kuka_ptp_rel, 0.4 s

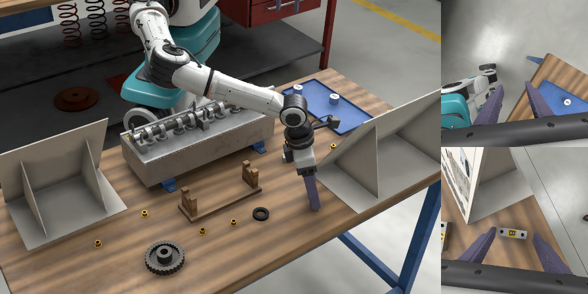R joints 92 58 -109 73 -82 58 -7, 582 -420 46, 26 9 -96, 34 -94 0, 84. L joints 102 63 -80 131 109 -102 -19, 320 240 227, 0 0 -100, 100 1 0, 50. Torso joints 374. Base. Camera 717 -1449 995, -28 73 -62, 94 35 0

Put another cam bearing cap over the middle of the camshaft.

R: PTP_REL {A1 -0.62, A2 -0.34, A3 -0.05, A4 -0.09, A5 -0.18, A6 -0.64, A7 0.30}
